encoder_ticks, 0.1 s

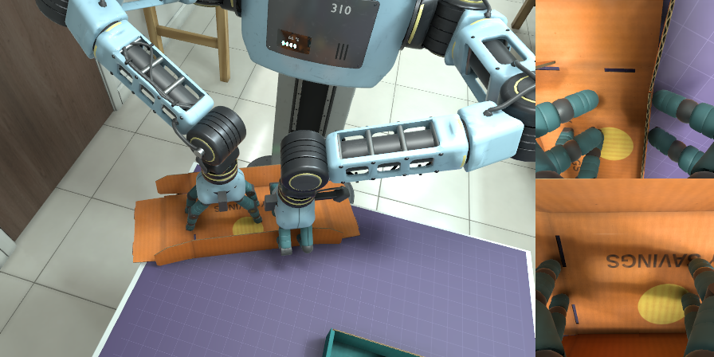R joints 112 29 -121 109 102 -65 -42, 422 -88 17, 0 0 -100, -42 91 0, 112, tips 19 -65 131, 19 65 131, -19 65 132, -19 -64 132. L joints 101 24 -109 101 -78 74 98, 421 39 26, -7 -4 -100, 91 41 -8, 40, tips 19 28 113, 19 -28 112, -19 -27 112, -19 28 112. Torso joints 595. Base. Camera 787 74 677, -58 -13 -81, -28 96 5
3320,2373,667,3294,3211,1309,1573,112,19,-65,131,19,65,131,-19,65,132,-19,-64,132,3203,2320,813,3202,1163,2884,3162,40,19,28,113,19,-28,112,-19,-27,112,-19,28,112,595,0,0,2048

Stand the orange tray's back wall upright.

3323,2367,678,3276,3224,1296,1562,112,19,-66,131,19,65,131,-19,65,131,-19,-65,131,3202,2314,787,3189,1108,2868,3167,40,19,28,112,19,-28,112,-19,-27,111,-19,28,112,596,0,0,2048
